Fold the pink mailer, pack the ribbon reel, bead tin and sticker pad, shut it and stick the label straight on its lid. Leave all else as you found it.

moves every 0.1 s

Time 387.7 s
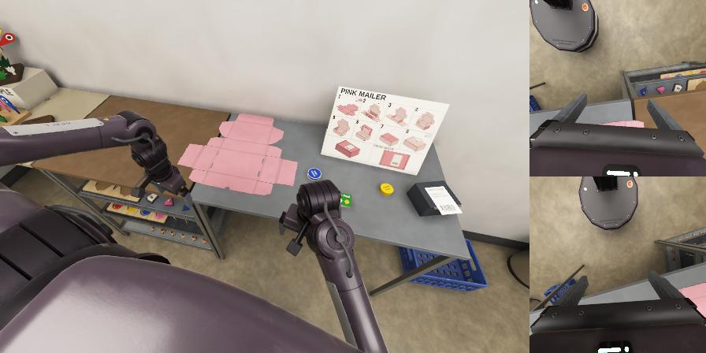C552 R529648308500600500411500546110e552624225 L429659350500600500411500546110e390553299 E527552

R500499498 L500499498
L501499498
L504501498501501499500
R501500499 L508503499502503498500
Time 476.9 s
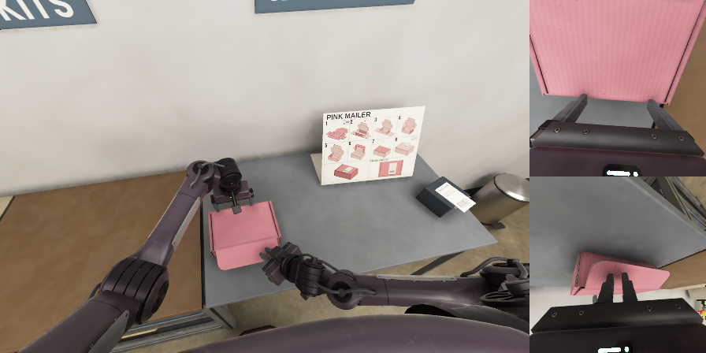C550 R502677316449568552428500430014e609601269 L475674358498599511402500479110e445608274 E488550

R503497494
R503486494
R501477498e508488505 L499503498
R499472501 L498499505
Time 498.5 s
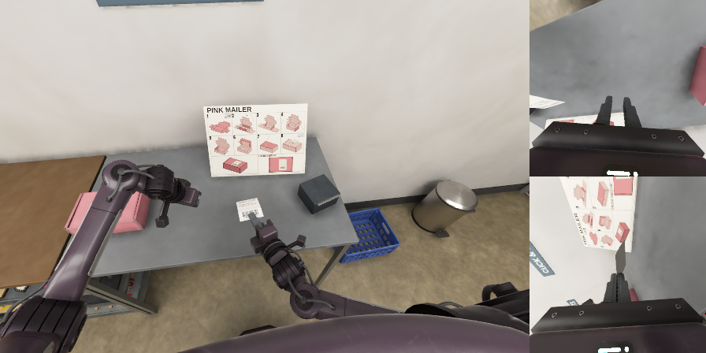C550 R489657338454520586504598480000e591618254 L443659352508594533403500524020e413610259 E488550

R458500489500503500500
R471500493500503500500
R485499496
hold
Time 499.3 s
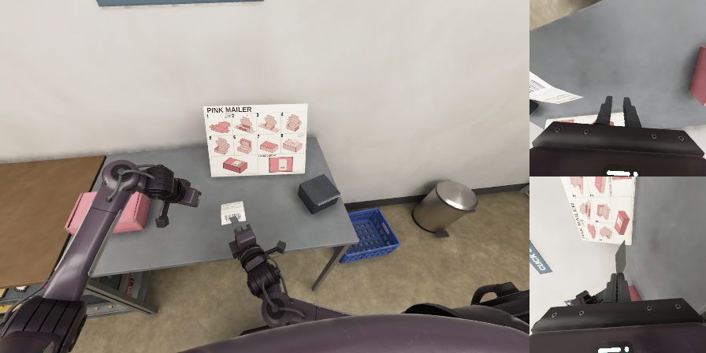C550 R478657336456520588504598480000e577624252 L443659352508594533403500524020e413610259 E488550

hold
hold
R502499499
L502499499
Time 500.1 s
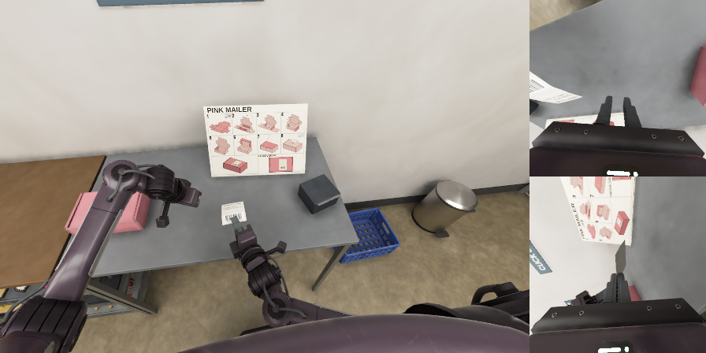C550 R479658336456520588504598480000e577624252 L443659352508594533403500524020e413610259 E488550

B500502500
B502507499
B504513499
B506521498
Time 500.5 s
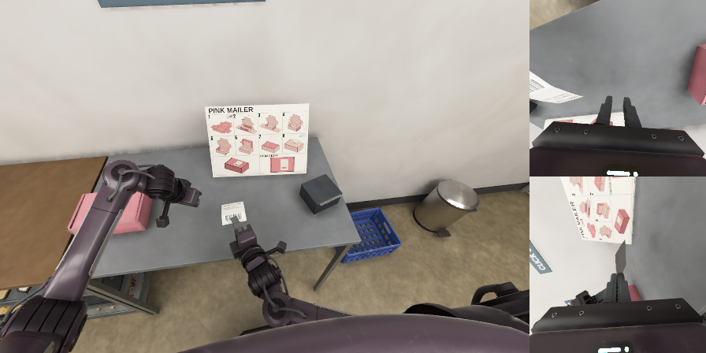C550 R478657336456520588504598480000e577624252 L443658352508594533403500524020e413610259 E488550

B508528498
B509535497
B511540497
B512545497
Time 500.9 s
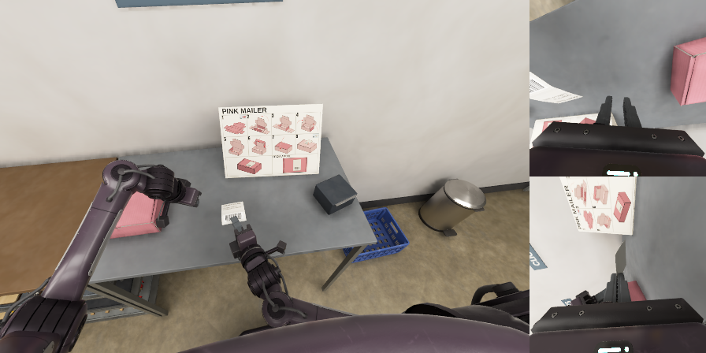C550 R478657336456520588504598480000e579624252 L443659352508594533403500524020e416610259 E488550

B514550496
B515554496
B516557495
B516560495
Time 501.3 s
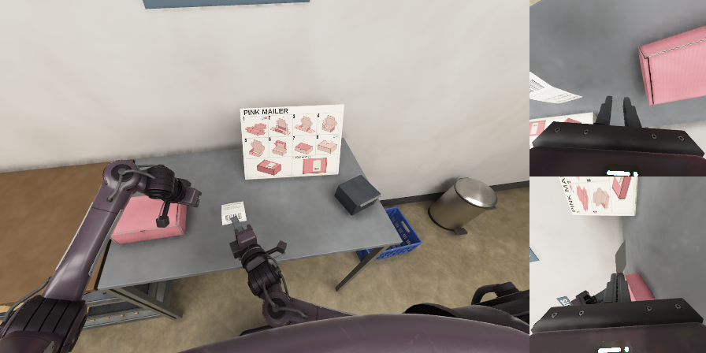C550 R478658336456520588504598480000e580624252 L443659352508594533403500524020e416610258 E488550

B517562495
B517562496
R500499499 B517562495
B517561495
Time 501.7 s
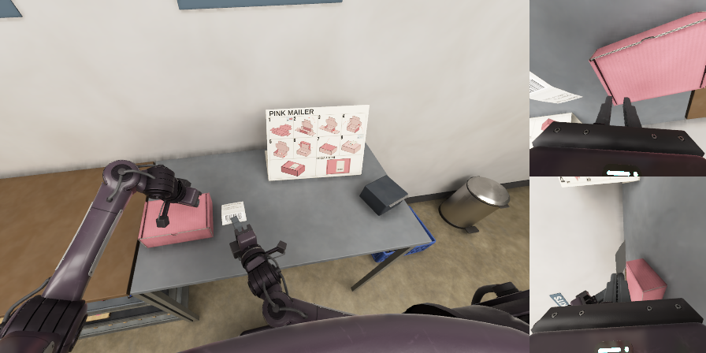C550 R479658336456520588504598480000e578624252 L443659352508594533403500524020e414610259 E488550

B517560495
B516557496
B515554496
B514549496
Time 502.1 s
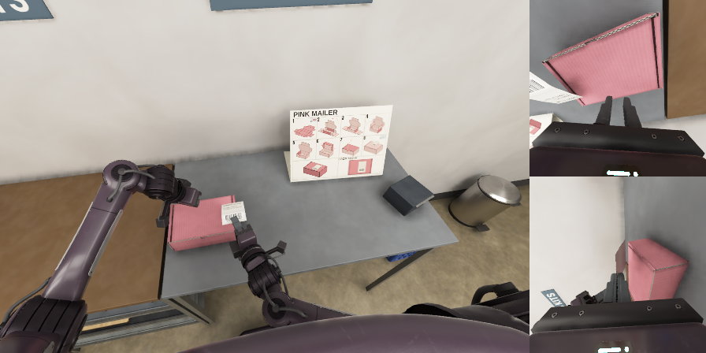C550 R479657336456520588504598480000e581624251 L443659352508594533403500524020e417610258 E488550

B512545496
B510540497
B509534497
B508527498
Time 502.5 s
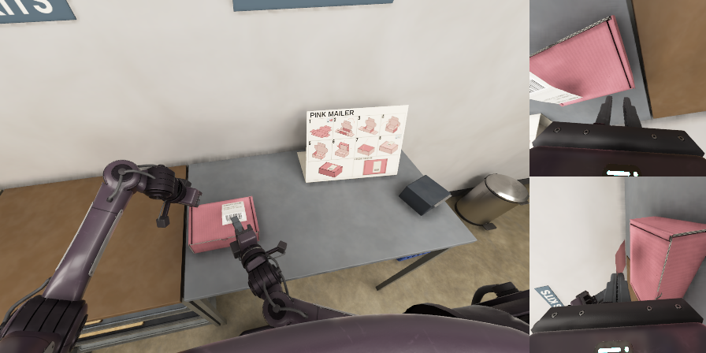C550 R479657336456520588504598480000e580624252 L444659352509594533403500524020e416610259 E488550

B506520498
B504513499
B502506499
hold
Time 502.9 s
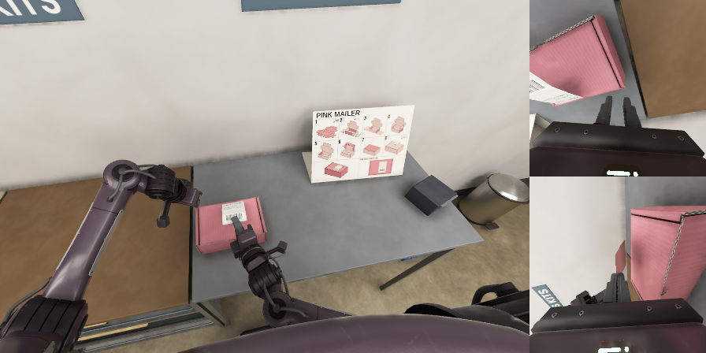C550 R479657336456520588504598480000e579624251 L444659352508594533403500524020e415610259 E488550

hold
hold
hold
hold
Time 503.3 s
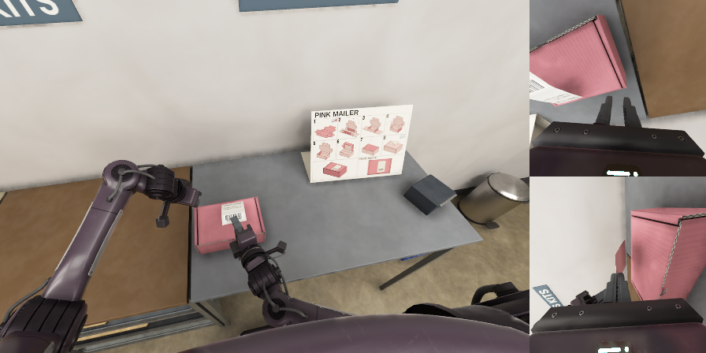C550 R478657336456520588504598480000e577624252 L443659352508594533403500524020e413610259 E488550

hold
hold
hold
R499511503500499500500
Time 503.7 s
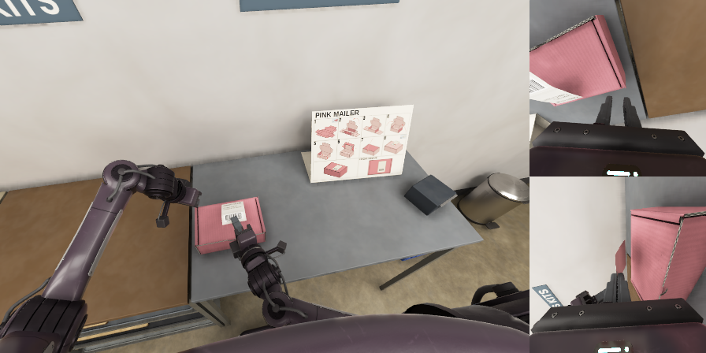C550 R478658336456520588504598480000e577624252 L443659352508594533403500524020e413610259 E488550

R498522506 L504500499
R499522503 L519504503
R501517497 L536508507
R502515495 L545509509
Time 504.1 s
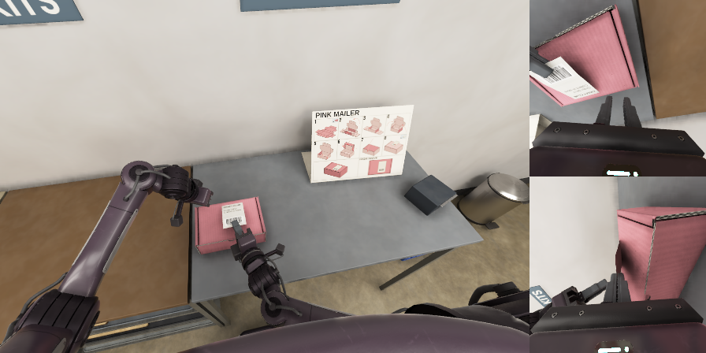C550 R478667337455520587504598480000e574625252 L454661354508594533403500524020e418610261 E488550

R503513495 L546508508500499500500
R502508496 L544509507
L540510507
L530513505
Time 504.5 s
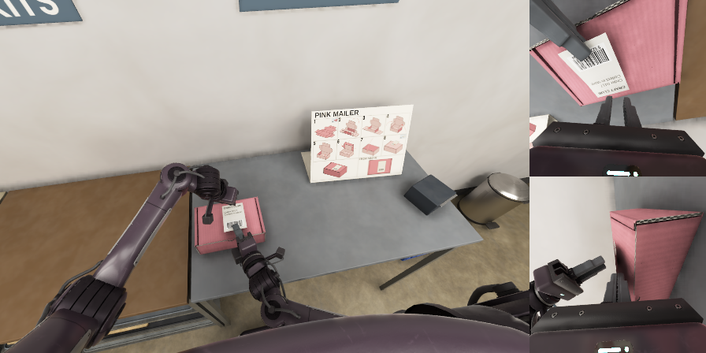C550 R478670336455520587504598480000e572625251 L472666358508594533403500523020e427611266 E488550

R499499499500500500514 L518516503
L507520500501500500500
R500499499 L501519499
L499512498
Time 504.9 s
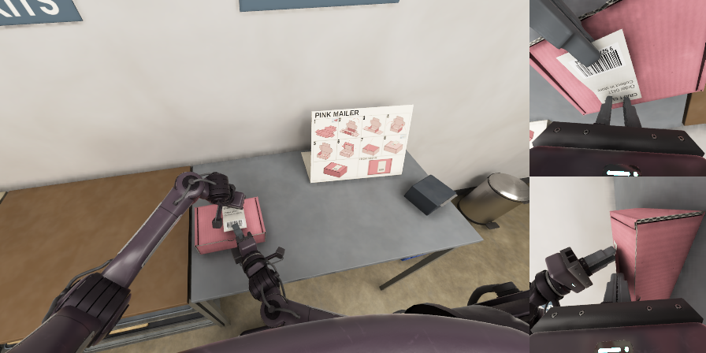C550 R478670337456520587504598480007e573625252 L475673359508594534403500523020e428611267 E488550

R501499496
R503499486
R508496474 L499504499
R520488476 L499497498
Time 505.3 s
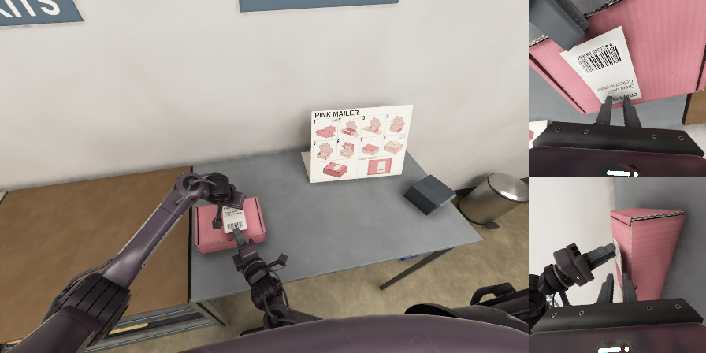C550 R480669330455520587504598479014e575625249 L475673359508594534403500523020e428611267 E488550

R531482483 L500491495
R539476488 L505490481
R544472490 L507496467
R540474492 L505506473
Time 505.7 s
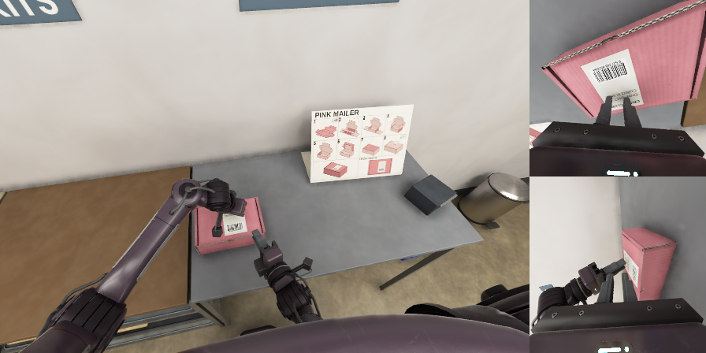C550 R498658324455521587504598479014e593618245 L476671349508594534403500523020e427614261 E488550

R530480494 L502513489
R515489498 L499511499
L499504501
L499497500
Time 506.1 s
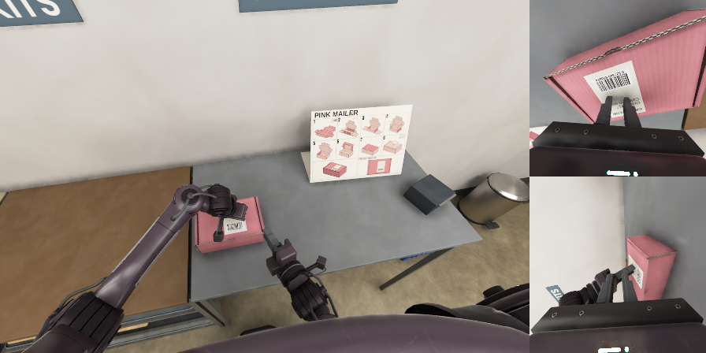C550 R503655324455520587504598479014e601612246 L476674349508594534403500523020e425615261 E488550

L500490496
L504489481e498505490
L507495466e494507482
L505507473
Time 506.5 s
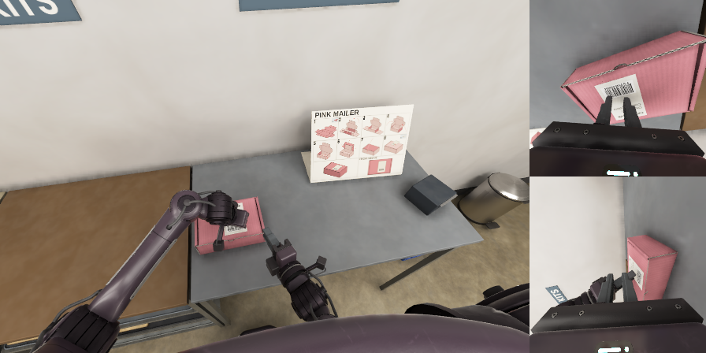C550 R503654324455520587504598480014e601612245 L479671339508594534403500523020e424617255 E488550

L501514489
L499511499
hold
hold
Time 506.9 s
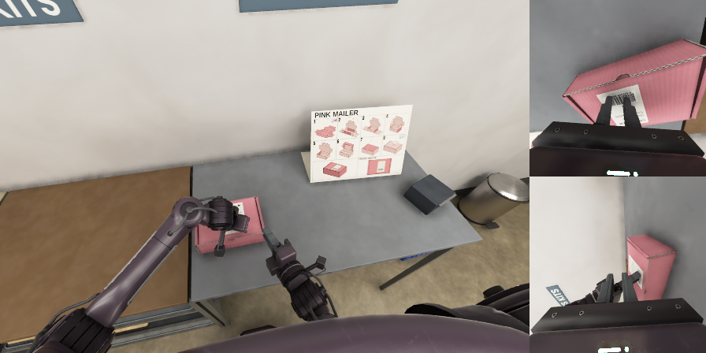C550 R503654324455520587504598480014e601613246 L479674339508594534403500523020e423617255 E488550

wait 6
R499500500
hold
hold
hold
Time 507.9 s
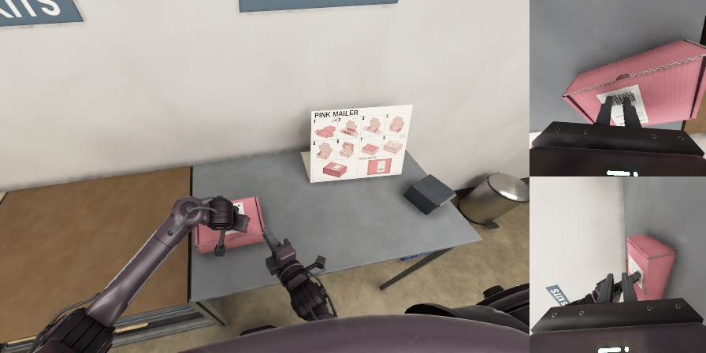C550 R503655325455520587504598480014e600613246 L479674339508594534403500523020e423617255 E488550

R511496502500500500540 L495484500501499500540
R522492505500500500540 L488465499503499499540
R526490505500500500540 L473461497508498498540
R525490503500500500540 L457470492512496498540
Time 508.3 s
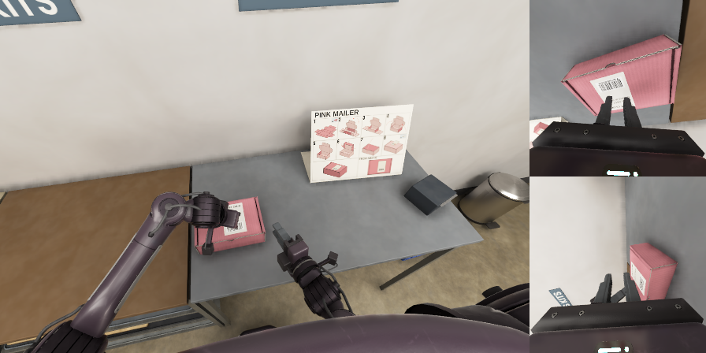C550 R512652326455520587504598479028e606607245 L470662338508591541402500520026e420618249 E488550

R524490502500500500540e520480509 L449475490513495498540
R523491503501500500535 L447476491514496498537
R523491505 L448476493514496498500
R523492505500500500500 L451477493513496498500
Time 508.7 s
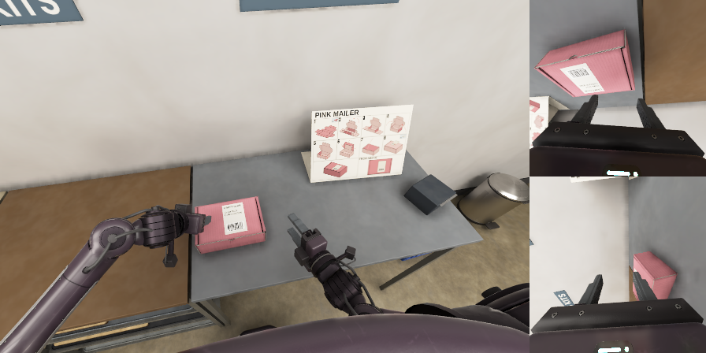C550 R522648328455520587504598480054e616598249 L451653335508582557401499514070e399610232 E488550

R514495502 L463482494511497498500e467470468
R505499500 L476487496508498499500e478477479
L487493498
hold
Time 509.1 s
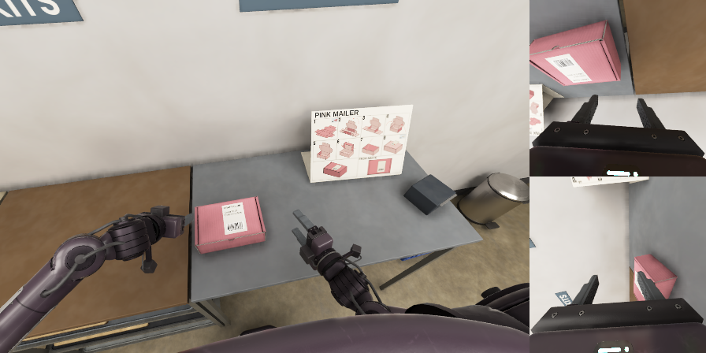C550 R525647329455520587504598480070e618595250 L439647334507574566401500511070e389600223 E488550

L500500499
hold
R501499499
hold
hold
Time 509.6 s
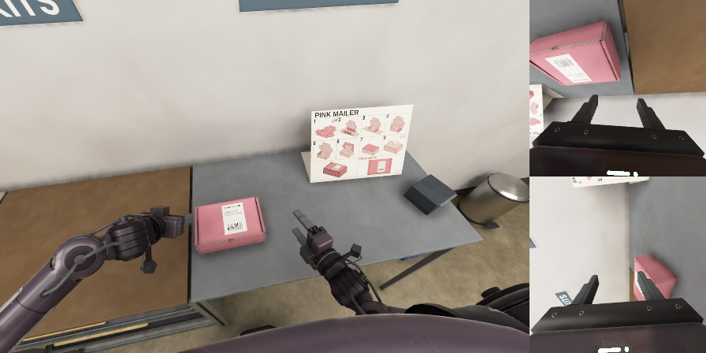C550 R525647329455520587504598480070e618595250 L438647334507574566401500511070e389600222 E488550

hold
hold
R501500498 L500500499
hold
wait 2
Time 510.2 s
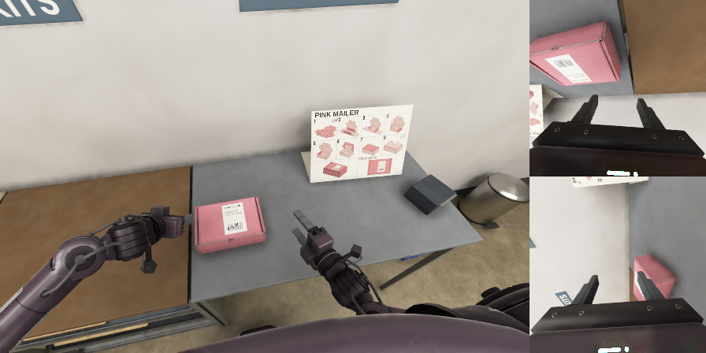C550 R526647329455520587504598480070e618595250 L438647334507575566401500511070e389600222 E488550

hold
hold
hold
hold
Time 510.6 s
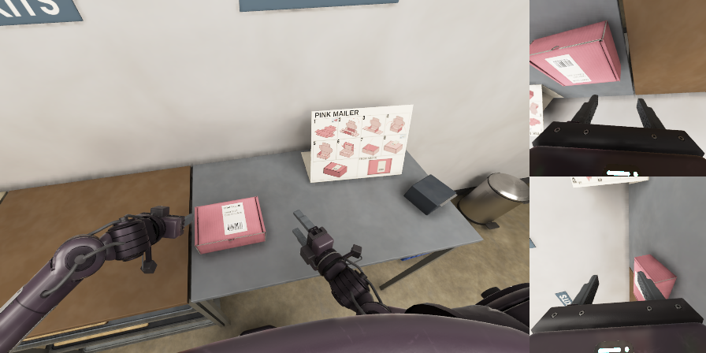C550 R526647329455520587504598480070e618595250 L438647334507575566401500511070e389600222 E488550

hold
hold
hold
hold
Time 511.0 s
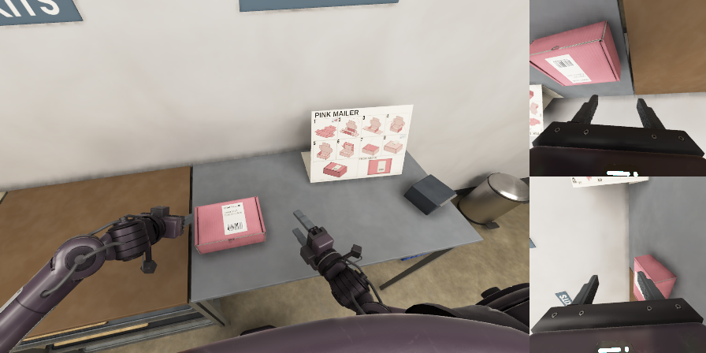C550 R526647329455520587504598480070e618595250 L438647334507575566401500511070e389600222 E488550

done
